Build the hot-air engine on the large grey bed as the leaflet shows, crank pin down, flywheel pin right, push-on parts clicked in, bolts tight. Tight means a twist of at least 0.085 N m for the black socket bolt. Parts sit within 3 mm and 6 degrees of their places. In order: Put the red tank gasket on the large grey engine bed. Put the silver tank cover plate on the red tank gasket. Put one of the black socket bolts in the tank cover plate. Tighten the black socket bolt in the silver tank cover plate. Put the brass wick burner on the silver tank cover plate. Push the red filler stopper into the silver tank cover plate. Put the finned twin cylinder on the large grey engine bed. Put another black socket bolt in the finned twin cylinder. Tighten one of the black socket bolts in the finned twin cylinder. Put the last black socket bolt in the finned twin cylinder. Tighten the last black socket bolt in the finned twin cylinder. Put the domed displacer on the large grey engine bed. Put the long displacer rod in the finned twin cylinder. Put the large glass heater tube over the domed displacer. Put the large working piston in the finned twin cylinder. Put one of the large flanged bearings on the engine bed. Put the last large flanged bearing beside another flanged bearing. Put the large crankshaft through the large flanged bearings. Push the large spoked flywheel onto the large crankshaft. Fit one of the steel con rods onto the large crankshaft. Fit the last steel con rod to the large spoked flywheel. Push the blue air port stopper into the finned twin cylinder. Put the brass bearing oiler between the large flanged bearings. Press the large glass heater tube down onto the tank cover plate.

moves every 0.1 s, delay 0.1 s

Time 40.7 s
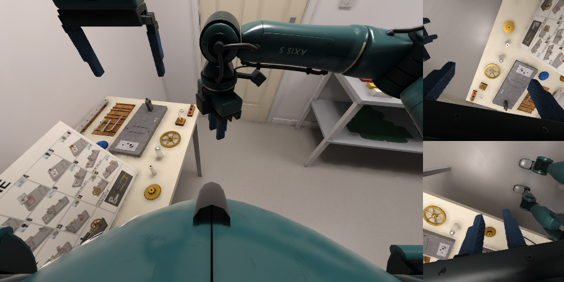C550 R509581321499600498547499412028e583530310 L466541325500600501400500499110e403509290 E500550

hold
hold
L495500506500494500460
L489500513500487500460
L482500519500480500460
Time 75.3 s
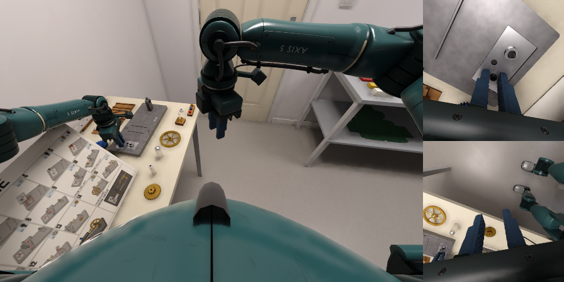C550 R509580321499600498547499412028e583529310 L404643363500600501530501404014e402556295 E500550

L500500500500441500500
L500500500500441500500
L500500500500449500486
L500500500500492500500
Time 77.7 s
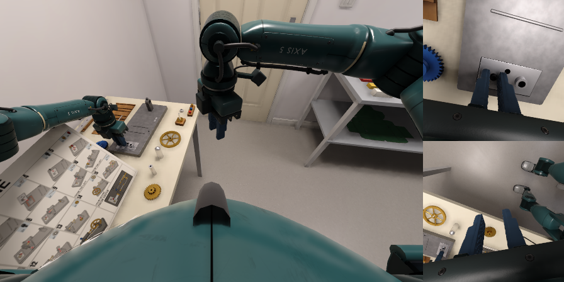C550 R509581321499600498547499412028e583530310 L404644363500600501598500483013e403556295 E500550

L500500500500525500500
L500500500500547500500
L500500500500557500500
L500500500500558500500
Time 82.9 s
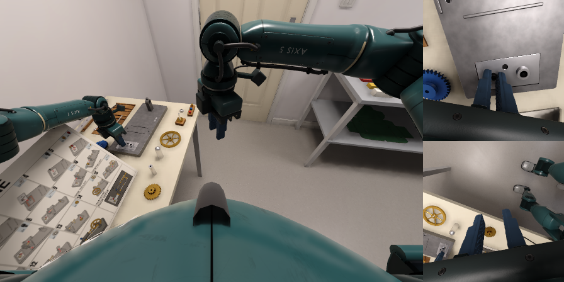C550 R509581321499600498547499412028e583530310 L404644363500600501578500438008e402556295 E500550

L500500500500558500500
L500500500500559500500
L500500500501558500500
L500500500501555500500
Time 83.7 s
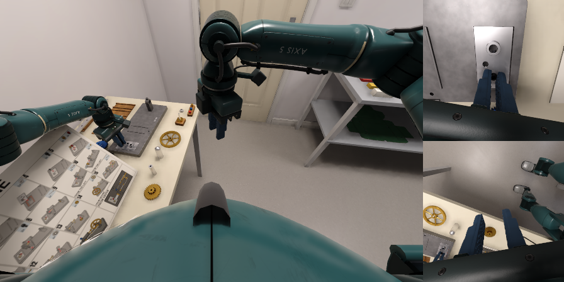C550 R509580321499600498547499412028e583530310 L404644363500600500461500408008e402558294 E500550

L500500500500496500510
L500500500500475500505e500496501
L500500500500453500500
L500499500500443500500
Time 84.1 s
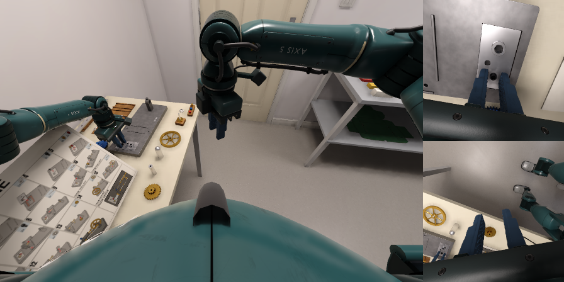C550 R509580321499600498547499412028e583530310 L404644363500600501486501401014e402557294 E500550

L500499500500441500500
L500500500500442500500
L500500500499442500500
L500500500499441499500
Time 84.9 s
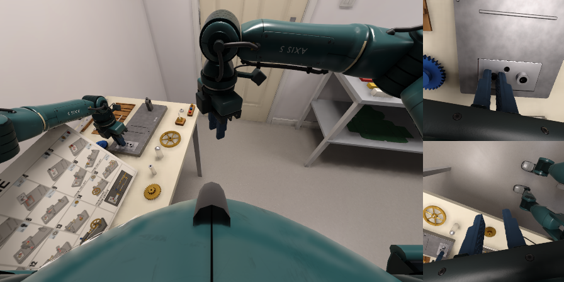C550 R509580321499600498547499412028e583530310 L404644363500600500592500461008e402556295 E500550

L500500500500548500500e501498501
L500500500500548500500
L500500500500544500500
L500500500500527500500
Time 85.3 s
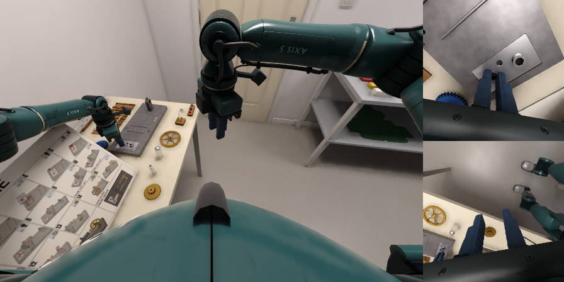C550 R509580321499600498547499412028e583530310 L404643363500600501544500410008e402556295 E500550

hold
hold
L500500500500500500500
hold
L500500500500503500500
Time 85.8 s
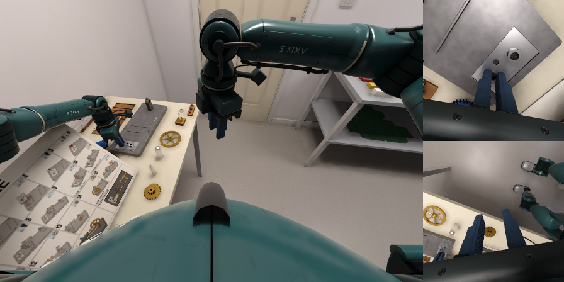C550 R509580321499600498547499412028e583530310 L404643363500600500529500404008e402556295 E500550

L500500500500519500500
L500500500500534500500
L500500500500525500500
hold
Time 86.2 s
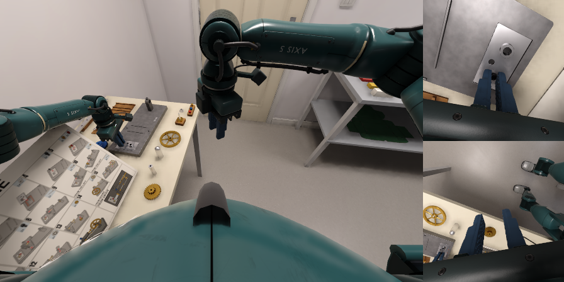C550 R509580321499600498547499412028e583530310 L404644363500600500497500400008e402557295 E500550

hold
hold
L500500500501520500500
L500500500501536500500
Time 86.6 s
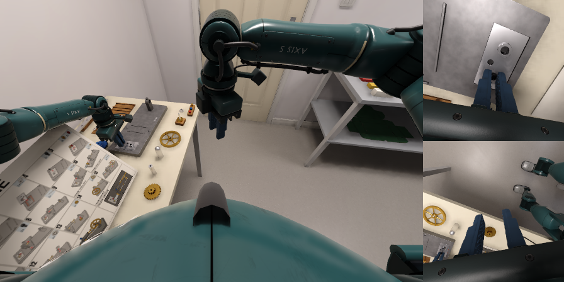C550 R509580321499600498547499412028e583530310 L404644363500600500490500400008e402557295 E500550

L500500500500525500500
hold
L500500500500501500500
hold
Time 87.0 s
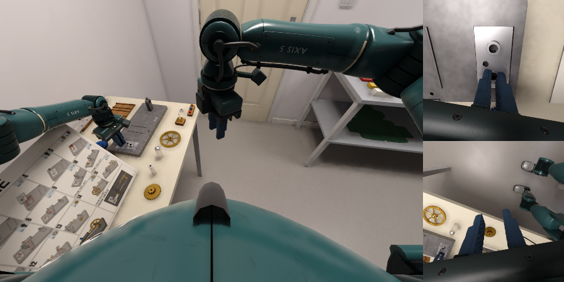C550 R509580321499600498547499412028e583530310 L404644363500600500461501408008e402557294 E500550

L500500500500496500510
L500500500500475500505
L500500500500453500500
L500500500500443500500
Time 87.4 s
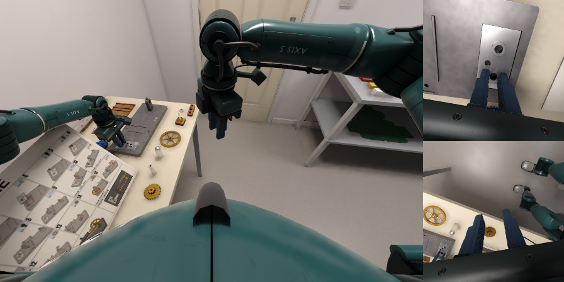C550 R509580321499600498547499412028e583530310 L404644363500600501486501401013e402557294 E500550

L500500500499441500500
L500500500499442500500e502497501
L500500500500442500500
L500500500500441500500
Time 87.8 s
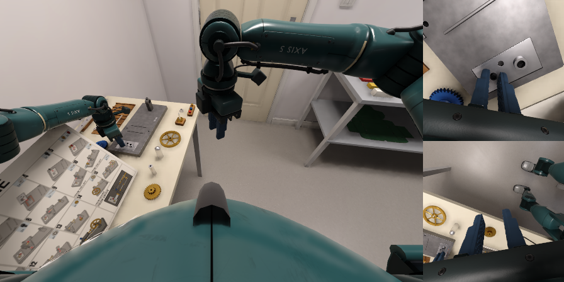C550 R509580321499600498547499412028e583530310 L404644363500600500568500427013e402556295 E500550

L500500500500449500487
L500500500500486500500
L500500501500527500500
L500500500500545500500
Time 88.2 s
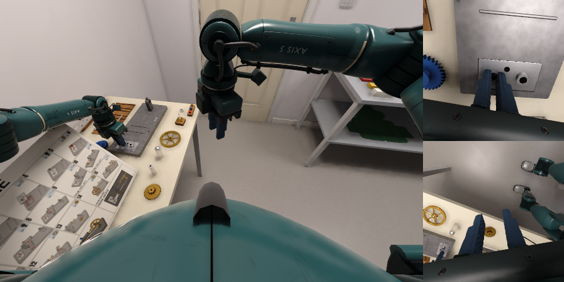C550 R509580321499600498547499412028e583530310 L404644363500600500592500461008e402556295 E500550

L500500500501548500500
L500500500501548500500
L500500500500544500500
L500500500500527500500e501497501
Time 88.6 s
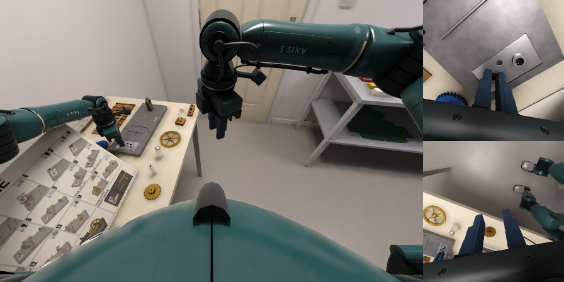C550 R509580321499600498547499412028e583530310 L404644363500600501543501410007e402557294 E500550

L500500500500509500500
hold
hold
L500500500500519500500
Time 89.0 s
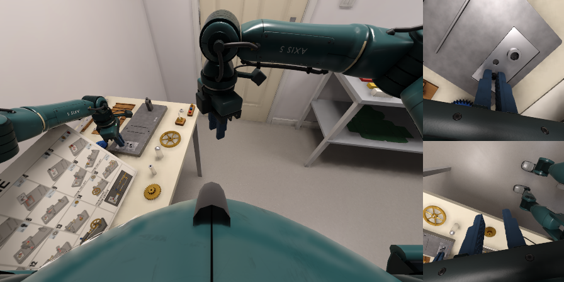C550 R509580321499600498547499412028e583530310 L404644363500600501528501404007e402556295 E500550

L500500500500535500500
L500500500500525500500
hold
hold
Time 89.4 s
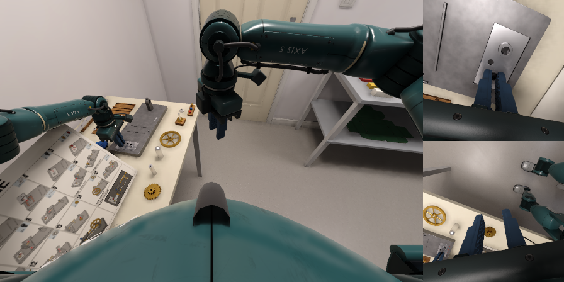C550 R509580321499600498547499412028e583530310 L404644363500600500495500400007e402557295 E500550

hold
L500500500500520500500
L500500500500536500500
L500500500500526500500
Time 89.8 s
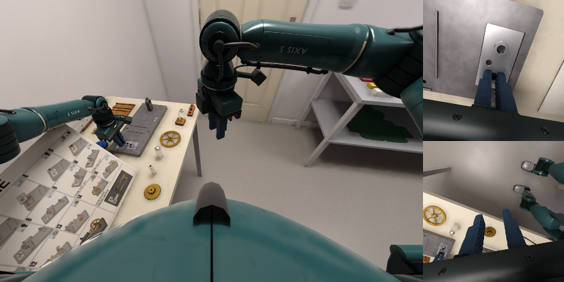C550 R509580321499600498547499412028e583530310 L404644363500600500475500403007e402557295 E500550

hold
hold
hold
L500500500500475500510
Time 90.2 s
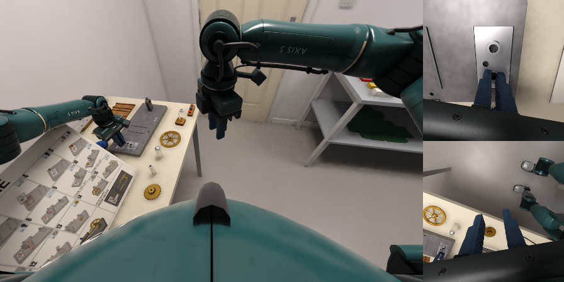C550 R509580321499600498547499412028e583530310 L404644363500600500460500408007e402557295 E500550

L500500500500450500506
L500500500500442500500
L500500500500442500500
L500499500500441500500
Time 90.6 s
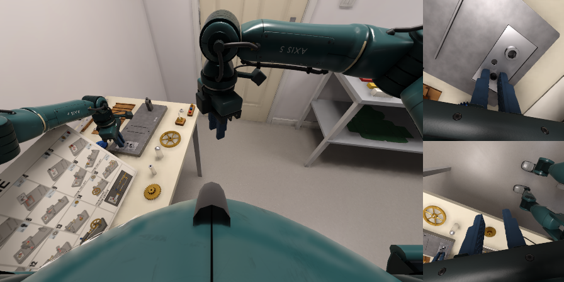C550 R509580321499600498547499412028e583530310 L404644363500600501530500404013e402557294 E500550

L500499500500441500500
L500500500500441500500e501496503
L500500500500450500486
L501500500500491500500
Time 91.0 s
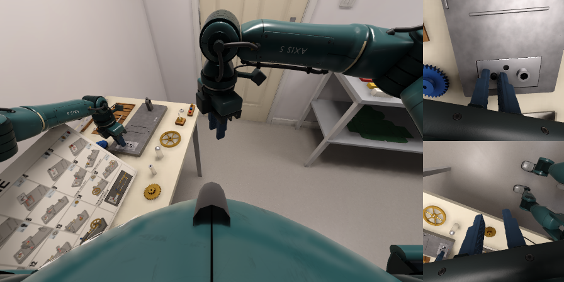C550 R509580321499600498547499412028e583530310 L404643363500600501593501462013e402556295 E500550

L500500500500536500500
L500500500500555500500
L500500500500558500500
L500500500500558500500
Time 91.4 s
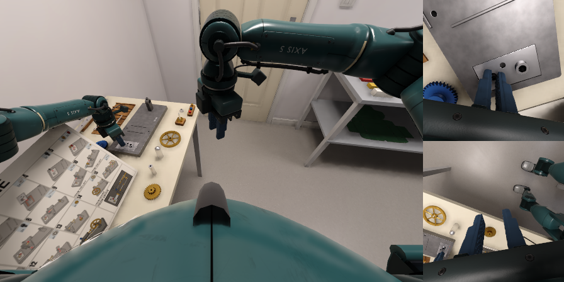C550 R509580321499600498547499412028e583530310 L404643363500600501563501423008e402556295 E500550

L500500500500559500500
L500500500500559500500
L500500500500551500510
L500500500500509500505
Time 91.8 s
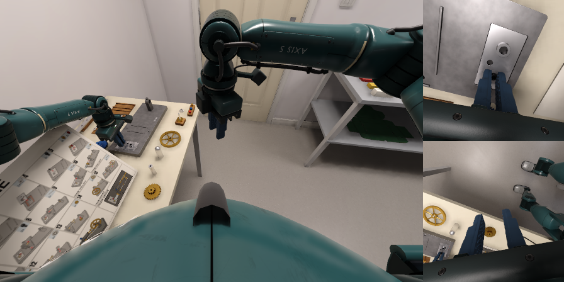C550 R509580321499600498547499412028e583530310 L404643363500600500481500402008e402557294 E500550

L500500500500465500500
L500500500500446500500e500496501
L500500500500441500500
L500500500500441500500
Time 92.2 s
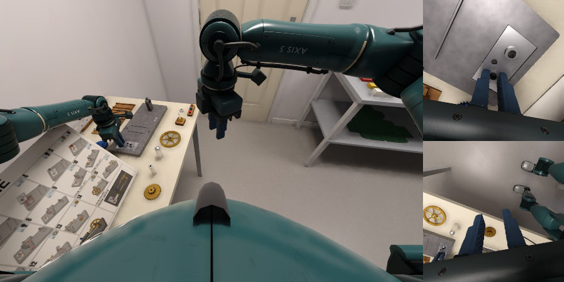C550 R509580321499600498547499412028e583530310 L404644363500600500530500405013e402557295 E500550

L500500500500442500500
L500500500500442500500
L500500500500449500487
L500500500500487500500
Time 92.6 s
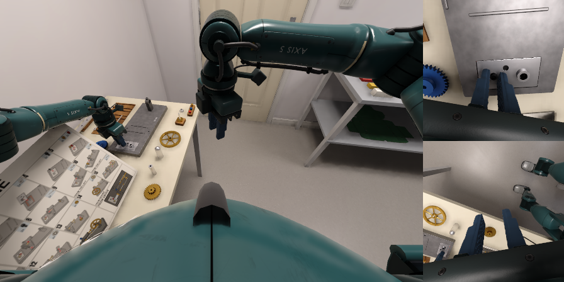C550 R509580321499600498547499412028e583530310 L404644363500600501593500463013e402556295 E500550

L500500500500527500500
L500500500500544500500
L500500500500548500500
L500500500500548500500
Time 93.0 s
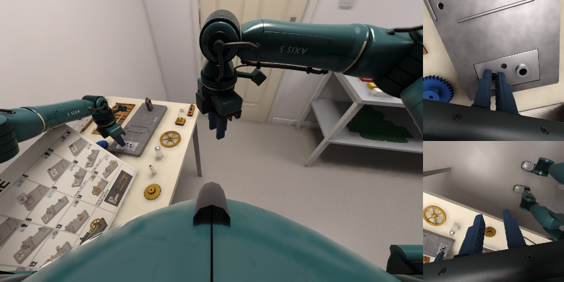C550 R509580321499600498547499412028e583530310 L404644363500600501573501432008e402556295 E500550

L500500500500544500500
L500500500500528500500
hold
hold
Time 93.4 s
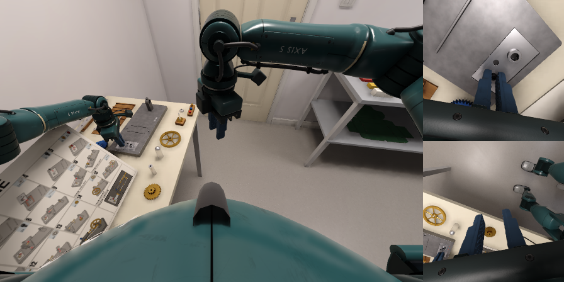C550 R509580321499600498547499412028e583530310 L404644363500600500529500404008e402557294 E500550

L500500500500500500500
L500500500500503500500
L500500500500519500500e501497502
L500500500500533500500
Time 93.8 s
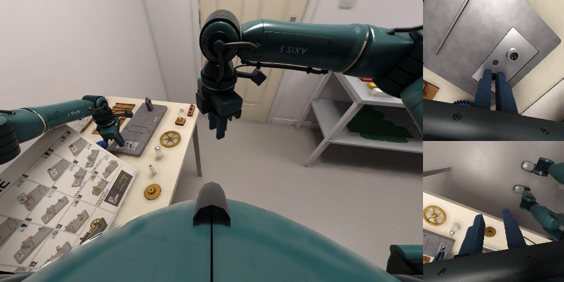C550 R509580321499600498547499412028e583530310 L404644363500600500523500403008e402557294 E500550

L500500500500524500500
L500500500500509500500
hold
L500500500500501500500
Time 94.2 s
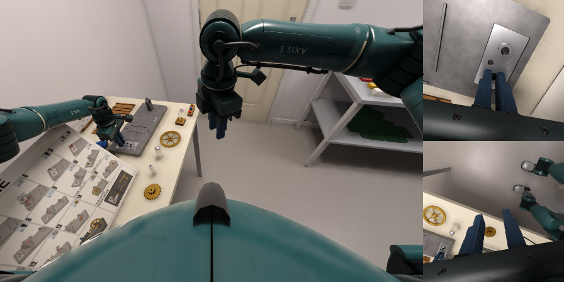C550 R509580321499600498547499412028e583530310 L404643363500600500495500400007e402556295 E500550

hold
L500500500500504500500
L500500500500520500500
L500500500501534500500
L500500500501525500500
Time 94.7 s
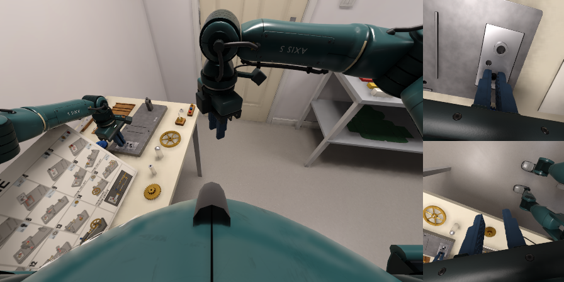C550 R509580321499600498547499412028e583530310 L404643363500600500475500403008e402556295 E500550

L500500500500509500500
hold
hold
L500500500500475500510
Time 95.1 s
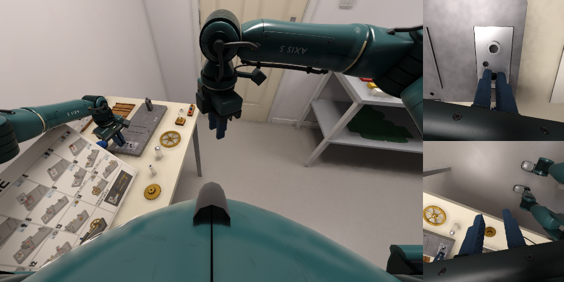C550 R509580321499600498547499412028e583530310 L404643363500600501460501408008e402557294 E500550

L500500500500450500505
L500500500500442500500
L500500500500442500500
L500500500500442500500
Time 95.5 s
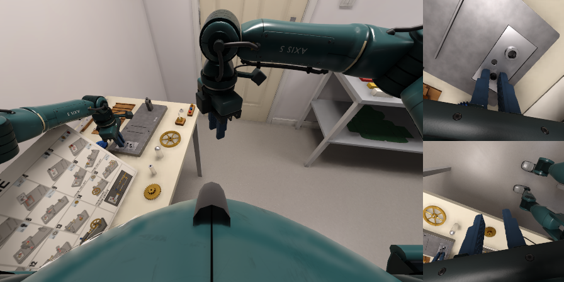C550 R509580321499600498547499412028e583530310 L404644363500600501530501405013e402557294 E500550

L500500500500441500500
L500500500500441500500e501497502
L500500500500449500487
L500500500500491500500
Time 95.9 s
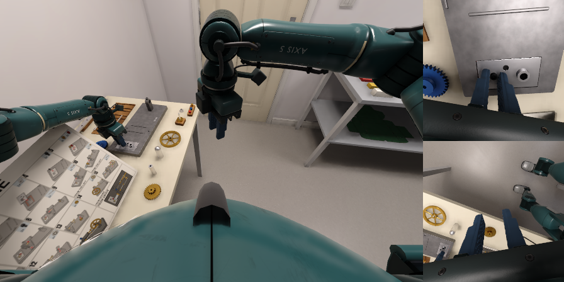C550 R509580321499600498547499412028e583530310 L404643363499600501593501463013e402556295 E500550

L500500500500536500500
L500500500500555500500
L500500500500558500500
L500500500500559500500
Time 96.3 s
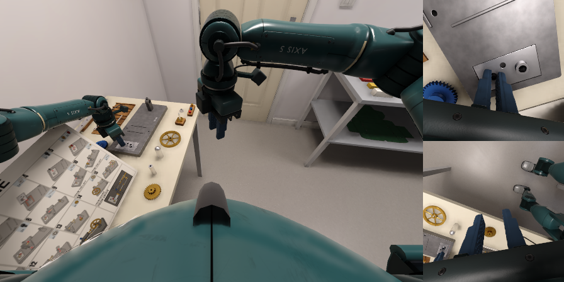C550 R509580321499600498547499412028e583530310 L404643363500600501564501423008e402556295 E500550

L500500500500560500500
L500500500500559500500
L500500500501555500500
L500500500500534500500
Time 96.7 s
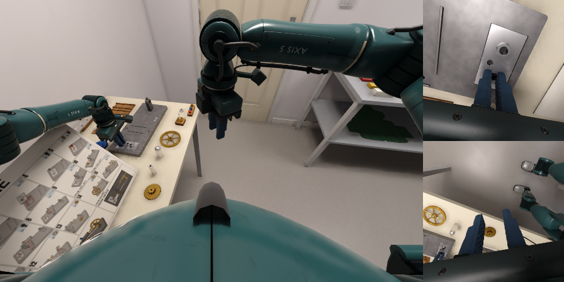C550 R509580321499600498547499412028e583530310 L404643363500600500480500402008e402557294 E500550

L500500500500512500500
hold
hold
L500500500500500500510
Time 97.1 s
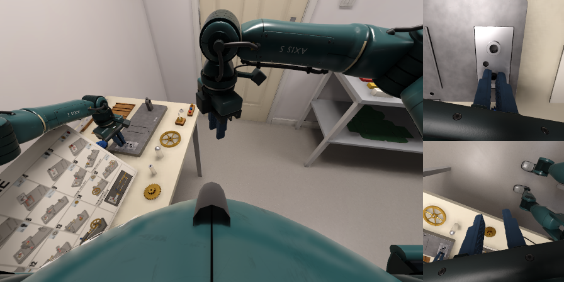C550 R509580321499600498547499412028e583530310 L404643363500600500461500408008e402557294 E500550

L500500500500500500507
hold
hold
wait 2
L500489500e496490500
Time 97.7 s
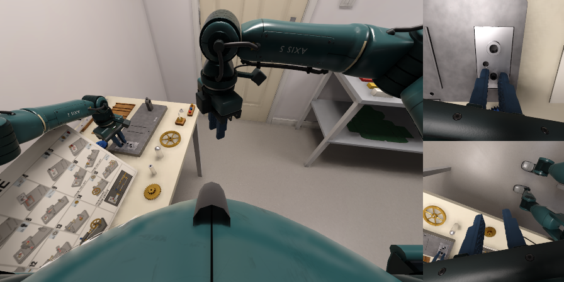C550 R509580321499600498547499412028e583530310 L404643363500600500461500408015e402557294 E500550

L499478500
L496470501
L491468501
L480464500500498500500
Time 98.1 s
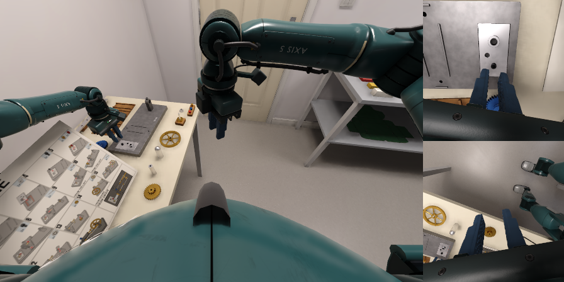C550 R509580321499600498547499412028e583530310 L403633363500600501461501408015e399552293 E500550

L469461497500497500515
L460463490500497500500
L455469482500497500500
L452475475499497500500
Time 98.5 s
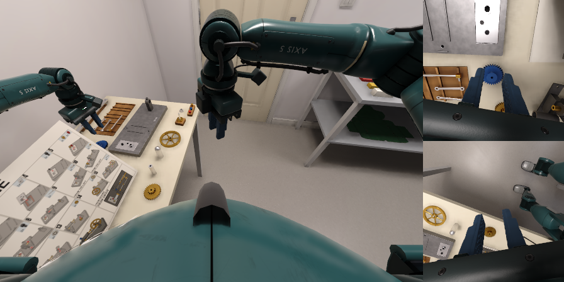C550 R509580321498600498547499412028e583529310 L388617360500600501465501406030e392544288 E500550

L452482470499497500500
L453488467500497500500
L454494463500497500500
L456500461500497500500
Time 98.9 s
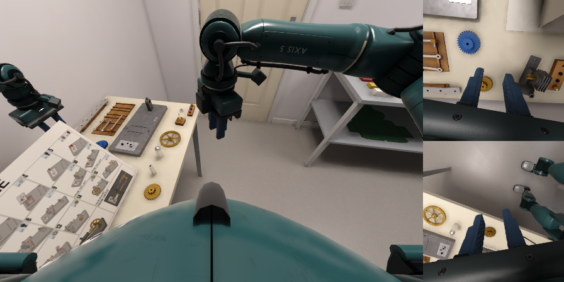C550 R509580321498600498547499412028e583530310 L367610346500600501469501405030e382541275 E500550

L457505459500497500500
L460510458499497500500
L464516457499497500500
L468522456500497500500
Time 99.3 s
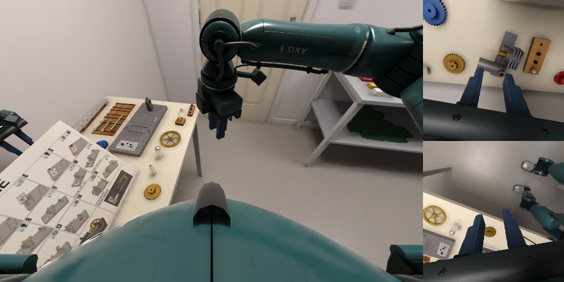C550 R509580321498600498547499412028e583530310 L349613327500600500474500404030e375541260 E500550

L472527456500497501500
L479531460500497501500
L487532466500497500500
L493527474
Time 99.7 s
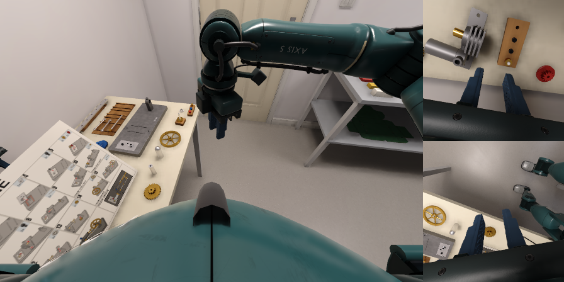C550 R509580321499600498547499412028e583530310 L338626309500600500478500402030e372543248 E500550

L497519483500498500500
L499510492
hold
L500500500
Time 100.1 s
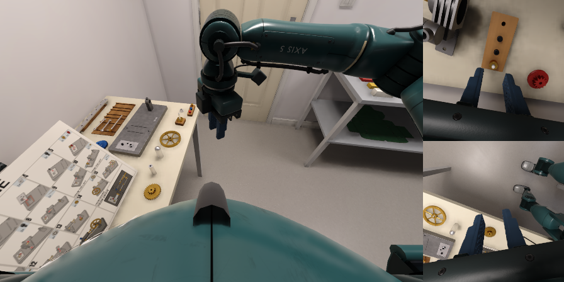C550 R509580321499600498547499412028e583530310 L337633302500600500480500402030e372544245 E500550

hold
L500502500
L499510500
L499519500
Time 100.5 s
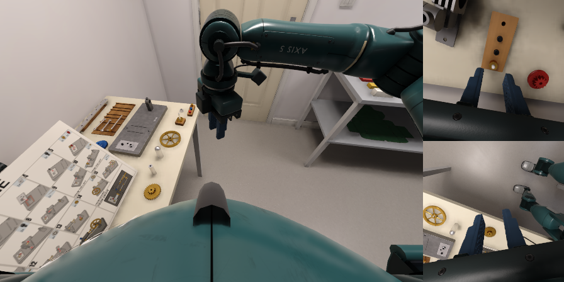C550 R509580321499600498547499412028e583530310 L336634302500600500480500402030e372544245 E500550

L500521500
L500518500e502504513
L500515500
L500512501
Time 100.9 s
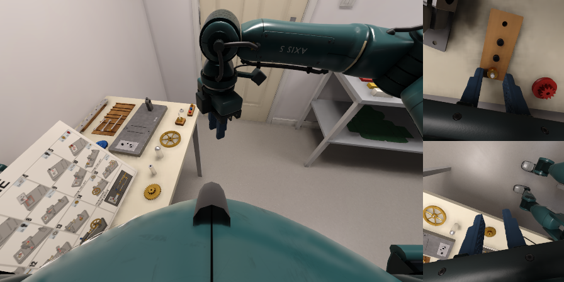C550 R509580321499600498547499412028e583530310 L336642302500600500480500402030e373546250 E500550

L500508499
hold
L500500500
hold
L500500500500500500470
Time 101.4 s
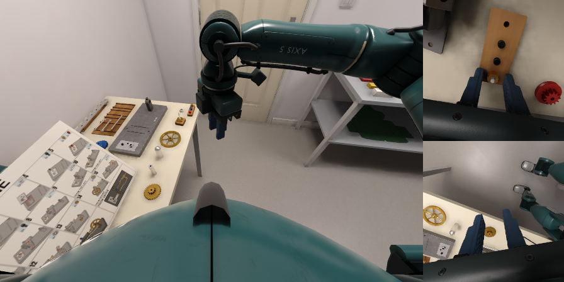C550 R509580321499600498547499412028e583530310 L336645302500600500480500402030e373548252 E500550

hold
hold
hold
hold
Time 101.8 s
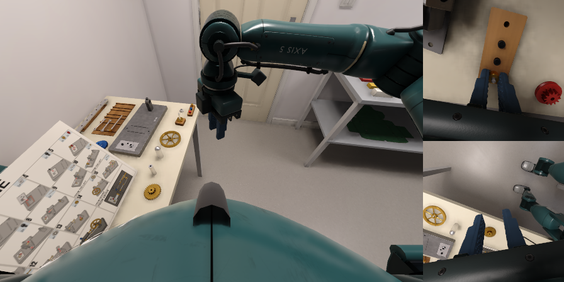C550 R509580321499600498547499412028e583530310 L336645302500600500480500402014e373548252 E500550

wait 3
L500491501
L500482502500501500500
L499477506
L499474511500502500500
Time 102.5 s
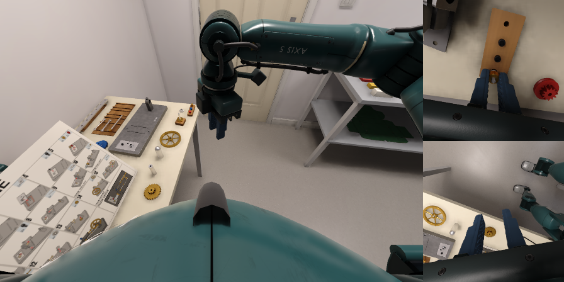C550 R509580321499600498547499412028e583530310 L336641303500600500479500402014e373546250 E500550

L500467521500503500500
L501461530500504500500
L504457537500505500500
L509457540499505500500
